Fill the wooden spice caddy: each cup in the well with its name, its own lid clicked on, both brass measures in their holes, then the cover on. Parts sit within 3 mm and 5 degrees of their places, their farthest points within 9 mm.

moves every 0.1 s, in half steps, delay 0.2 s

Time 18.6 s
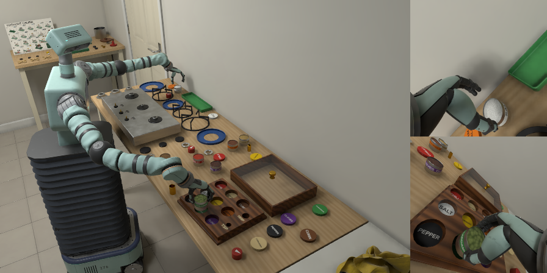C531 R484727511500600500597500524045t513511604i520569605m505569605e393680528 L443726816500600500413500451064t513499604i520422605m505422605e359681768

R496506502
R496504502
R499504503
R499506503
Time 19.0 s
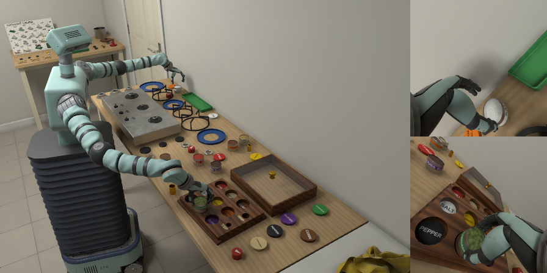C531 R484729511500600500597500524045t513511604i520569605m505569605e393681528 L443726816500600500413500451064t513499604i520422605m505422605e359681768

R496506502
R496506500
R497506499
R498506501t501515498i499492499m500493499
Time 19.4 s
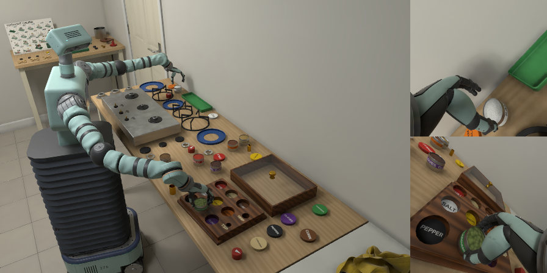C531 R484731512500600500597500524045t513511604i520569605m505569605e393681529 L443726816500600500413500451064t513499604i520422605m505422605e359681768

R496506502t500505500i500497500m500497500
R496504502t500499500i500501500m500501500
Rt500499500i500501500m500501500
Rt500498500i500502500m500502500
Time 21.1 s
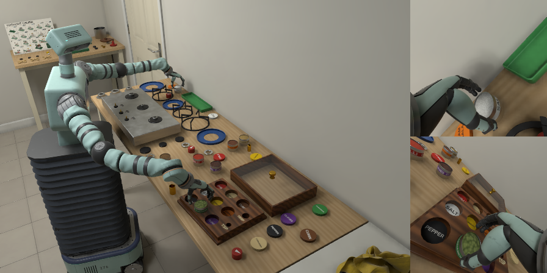C531 R482725516500600500591500540063t513501605i521577605m505577605e391679526 L443735816500600500413500451054t513494604i520427605m505427605e360685766

R449496598503462501500 Lt500492500i500501500m500502499
R449496598503462501500 Lt501484498i499504499m500505498
R450498600503464501500 Lt501481497i499508499m500508498
R452498599503464501500 L497494499t501480497i499510499m500511498
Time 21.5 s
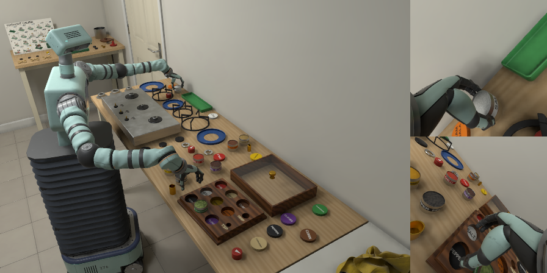C531 R473723534501600499579500562063t513501605i521577605m506578605e383678522 L442736816500600500413500451048t513491605i520430606m505430605e360685766

R451498598501462502500 L497480499i499511499
R448496596503462501500 L497460499
R448496596503464501500 L497438499
R450498596503464501500 L497420499
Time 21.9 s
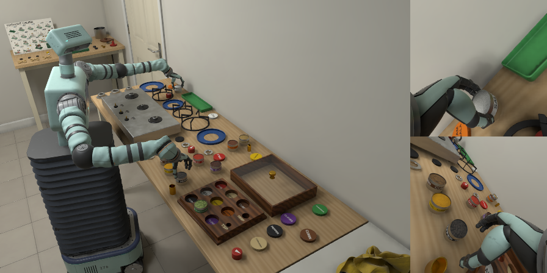C531 R463723556500600499559501581063t513501605i521577605m506578605e380678520 L442735816500600500413500451045t513489605i520431605m505431605e360685767

R451498598503462501500 L497424499
R451498598503462501500 L497438499
R451498598500462500500 L497464499
R452498595500464500500
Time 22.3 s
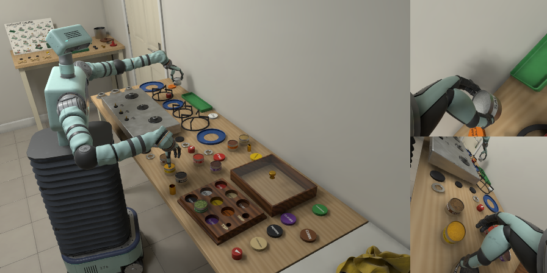C531 R452723577500600500534500594063t513501605i521577605m506578605e382680521 L442721816500600500413500451045t513489605i520431605m505431605e358679770

R460502581503470501500
R467508563503476501500
R479510534503486501500
R493510509
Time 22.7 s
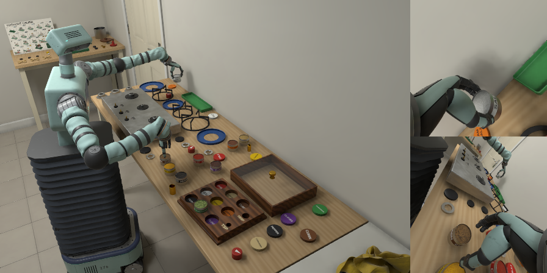C531 R443723597500600499508501600064t513501605i521577605m506578605e389684526 L442717816500600500413500451045t513489605i520431605m505431605e357677770

R497506499
R497500497500500500500
R497498499
hold
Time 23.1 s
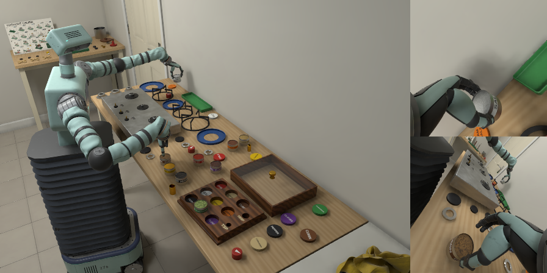C531 R441726602500600500502500600064t513501605i521577605m506578605e390687528 L442717816500600500413500451045t513489605i520431605m505431605e357678770

hold
hold
R498498496
R500498496
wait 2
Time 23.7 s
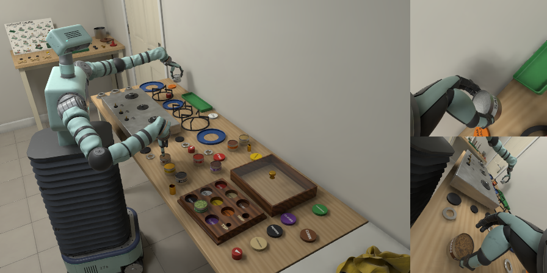C531 R441726601500600500502500600064t513501605i521577605m506578605e390687528 L442717816500600500413500451045t513489605i520431605m505431605e357678770

hold
R496510500
R496522500
R497532499
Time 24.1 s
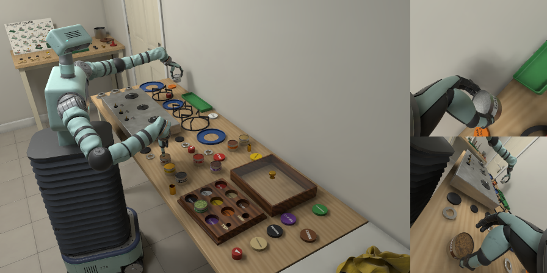C531 R441726601500600500502500600064t513501605i521577605m506578605e390687528 L442717816500600500413500451045t513489605i520431605m505431605e357678770

R497538499t500502500i499497500m500497500
R497532499t500508500i499491500m500492500
R497522499t500511500i500488500m500488500
Rt500511500i500489500m500488500
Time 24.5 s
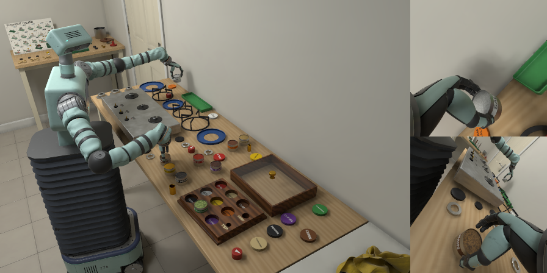C531 R441734601499600500502500600062t513502605i520576605m505576605e389691529 L442717816500600500413500451045t513489605i520431605m505431605e357678770

R497500499t500509500i500501500m500495500
Rt500502500i500499500m500499500
Rt501510499i499495499m500497499
Rt501517498i499490499m500492498
R500496500t501519497i499490499m500491498
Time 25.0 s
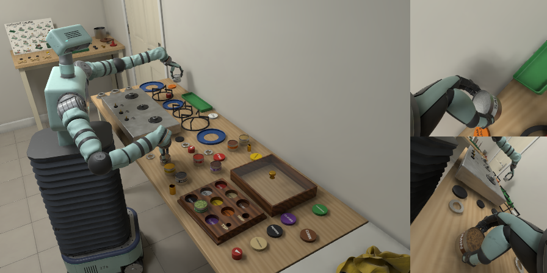C531 R441736601500600500502500600047t513508605i520568605m506568606e389693530 L442717816500600500413500451045t513489605i520431605m505431605e357678770

R500482500t501520497i499488499m500489498
R497462499
R497440497
R497426499t501520497
R497430499
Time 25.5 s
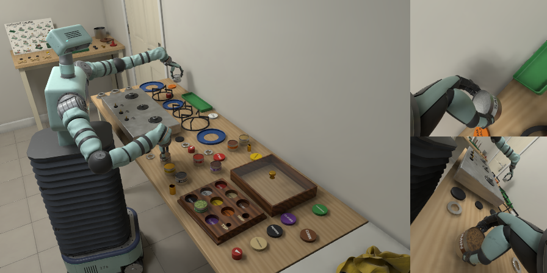C531 R441733601500600500502500600045t513509605i520567605m506567605e389690529 L442717816500600500413500451045t513489605i520431605m505431605e357678770

R497444499
R497466499
hold
hold
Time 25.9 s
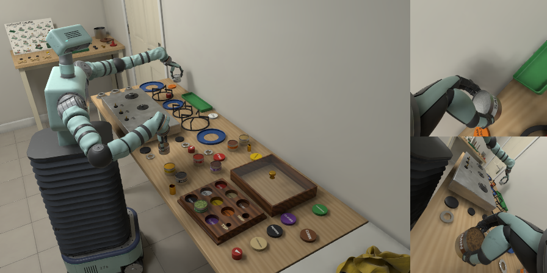C531 R441718601500600500502500600045t513509605i520567606m506567605e391681527 L442717816500600500413500451045t513489605i520431605m505431605e357678770

R499498498
hold
B500497500
B501492501
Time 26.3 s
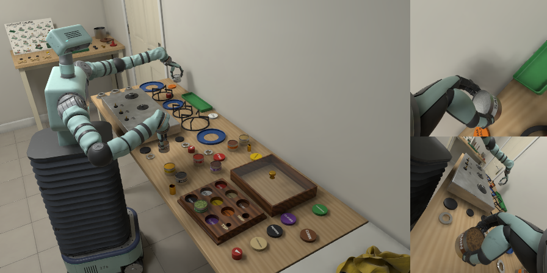C531 R441717601500600500502500600045t513509605i520567606m506567605e391681527 L442717816500600500413500451045t513489605i520431605m505431605e357678770

B502486503
B503480504
B503475504
B504469505
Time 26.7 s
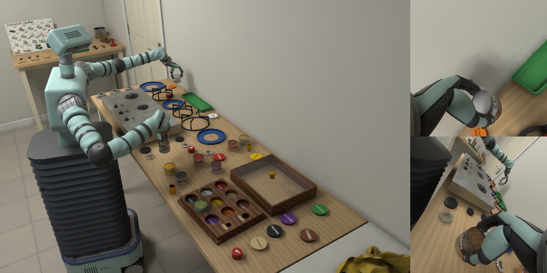C531 R442717599500600500501500600045t513509605i520567606m506567605e393681524 L442717814500600499413500451045t513489605i520431605m505431605e358678767

B505464506
B505459507
B505455508
B506451509
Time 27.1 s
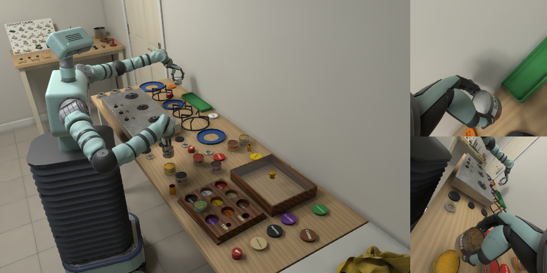C531 R449717586500600500499500600045t513509605i520567606m506567605e402681509 L445717801500600500414500449045t513489605i520431605m505431605e362678751

B507447510
B508443510
L500494496 B508439510
B509436511
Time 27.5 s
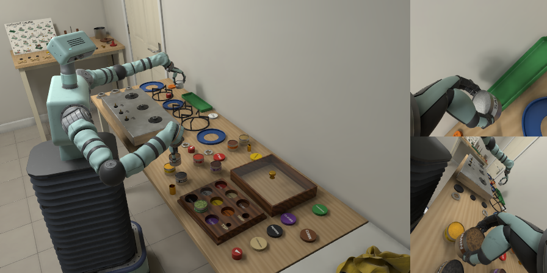C531 R457717571500600500497500600045t513509605i520567606m506567605e412681495 L448717786500600500415500447045t513489605i520431605m505431605e366678736

B509434512
B509433512
B509431512
B509430512
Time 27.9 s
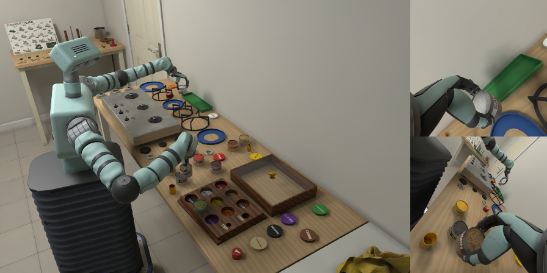C531 R471717549500600500494500600045t513509605i520567606m506567605e428681471 L455716764500600500417500444045t513489605i520431605m505431605e374677711

B510429513
B510429513
B509429512
B509430512
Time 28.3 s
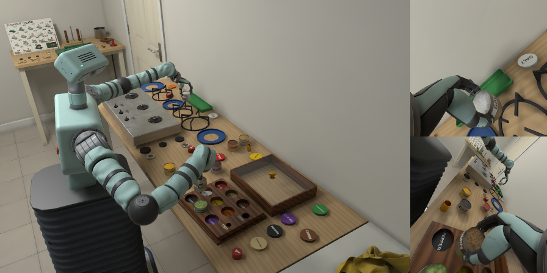C531 R488717523500600500489500599045t513509605i520567606m506567605e451681440 L463716736500600500420500441045t513489605i520431605m505431605e386677676

B510431512
B509433512
B508435512
B508438511
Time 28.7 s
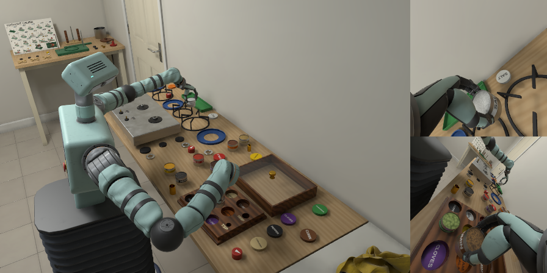C531 R502717503500600500486500599045t513509605i520567606m506567605e466681422 L470716715500600500422500438045t513489605i520431605m505431605e394677656

B508441510
B508444510
B507448509
B506453508
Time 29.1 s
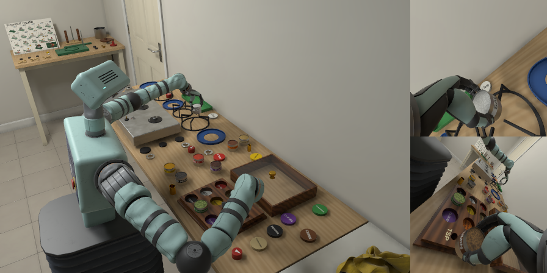C531 R518718483500600500482500598045t513509605i520567606m506567605e484681401 L478716694500600500424500435045t513489605i520431605m505431605e404677632

B506456508
B505461507
B504467506
B503472505
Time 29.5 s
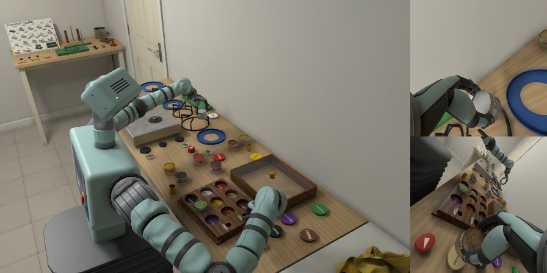C531 R530718468500600500480500598045t513509605i520567606m506567605e499681385 L485716677500600500426500433045t513489605i520431605m505431605e412677614

B503477504
B503482503
B502488502
B500494501
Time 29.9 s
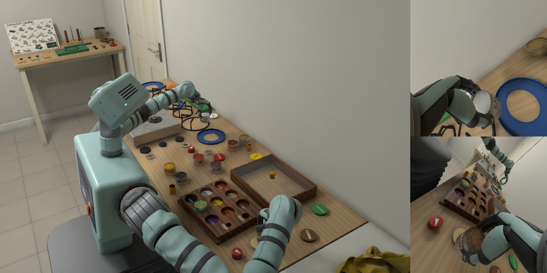C531 R538718459500600500478500598045t513509605i520567606m506567605e507681375 L489716668500600500427500432045t513489605i520431605m505431605e417677603

hold
Rt502520497
hold
hold
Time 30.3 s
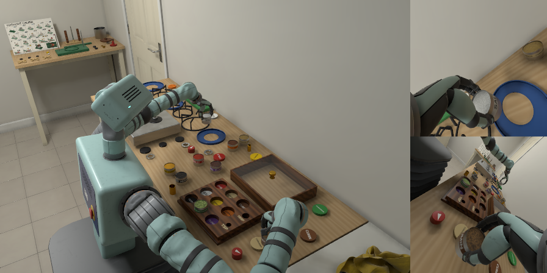C531 R540718456500600500478500598045t513509605i520567606m506567605e510681373 L491716665500600500427500432045t513489605i520431605m505431605e419677601

hold
hold
hold
hold
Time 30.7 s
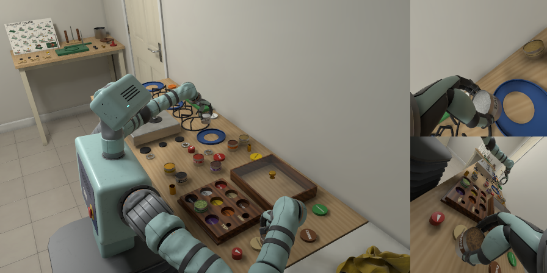C531 R540718457500600500478500598045t513509605i520567606m506567605e510681373 L490717666500600500427500432045t513489605i520431605m505431605e419677601

L496496480500510500500
L498496458500520500500
L497494434500528500500
L497494413500534500500
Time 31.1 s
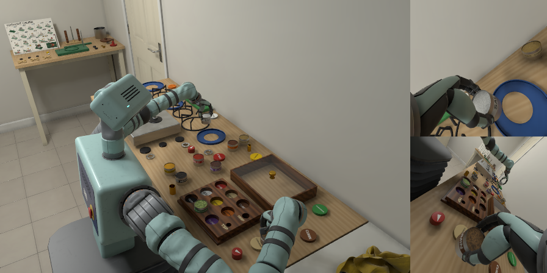C531 R540717457500600500478500598045t513509605i520567606m506567605e510681373 L490717664500600500425500434045t513489605i520431605m505431605e417678601

L497496402500536500500
L495496398498538501500
L497496398497538499500
L497498398497536499500
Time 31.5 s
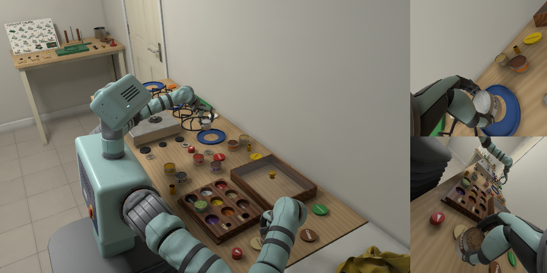C531 R540717457500600500478500598045t513509605i520567606m506567605e510681373 L490716647500600501411500454045t513489605i520431605m505431605e405681602

L497496398498536501500
L497496398498538501500
L497496398498538501500
L497496398498536501500
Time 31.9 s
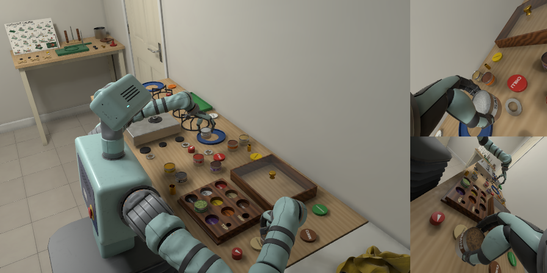C531 R540717457500600500478500598045t513509605i520567606m506567605e510681373 L490716624500600501402500480045t513489605i520431605m505431605e397682602

L498496395498536501500
L499496397500538500500
L497496398500538500500
L497496398498536501500
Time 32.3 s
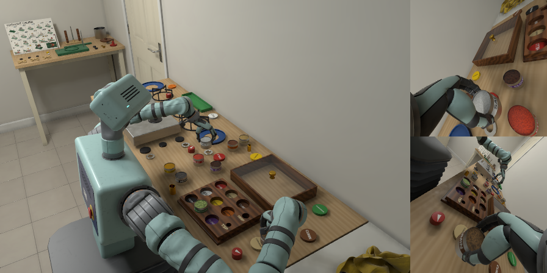C531 R540717457500600500478500598045t513509605i520567606m506567605e510681373 L490716602500600500400500508045t513489605i520431605m505431605e395683601

L497496398497536499500
L497496398497536499500
L497498398498538501500
L497496398500538500500e546526490
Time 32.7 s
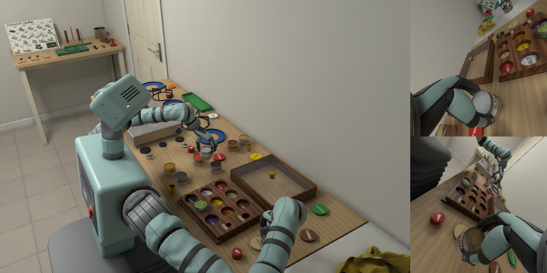C531 R540718457500600500478500598045t513509605i520567606m506567605e510681373 L490716579500600501406500535045t513489605i520431605m505431605e397685601

L499496397500536500500e551526488
L497498398498536501500
L496504400498532501500
L497514408500524500500
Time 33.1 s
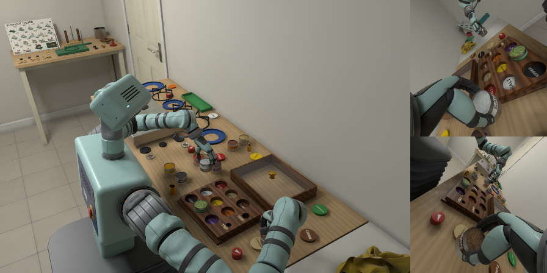C531 R540717457500600500478500598045t513509605i520567606m506567605e510681373 L490717557500600501419500559045t513489605i520431605m505431605e407689599

L499530440499512498500
L498542473497504499500
L496532491
L496516500500500500500
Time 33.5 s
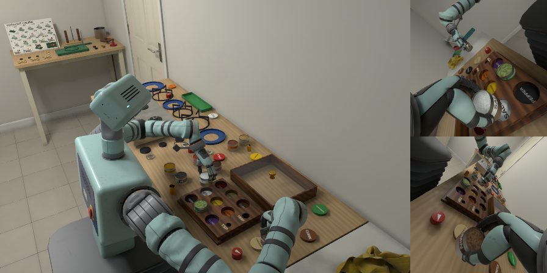C531 R540718456500600500478500598045t513509605i520567606m506567605e510681373 L490721538500600501431499573045t513489605i520431605m505431605e416695596

hold
L498498501
hold
hold
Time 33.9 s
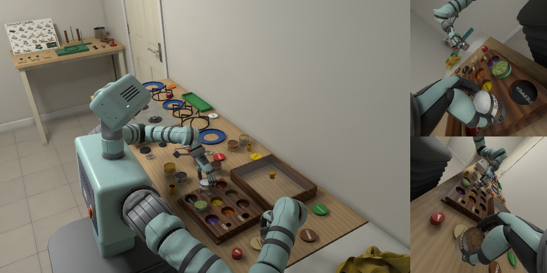C531 R540717457500600500478500598045t513509605i520567606m506567605e510681373 L489726537500600500432500573045t513489605i520431605m505431605e415698594

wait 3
L497498503
hold
hold
Rt500520496m499490497 L497496499
